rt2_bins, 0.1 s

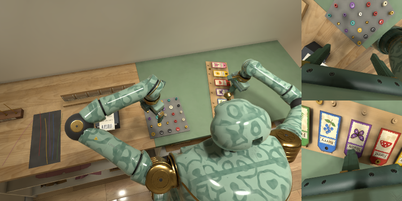R 510 -318 31, -4 16 -99, 98 21 0, 0. L 399 202 183, 0 -1 -100, -86 -50 0, 110. Base. Camera 16 305 964, 49 -13 -86, -21 -98 2

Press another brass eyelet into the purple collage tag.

0 128 129 134 128 128 128 254 128 128 128 128 128 128 0 128 128 128
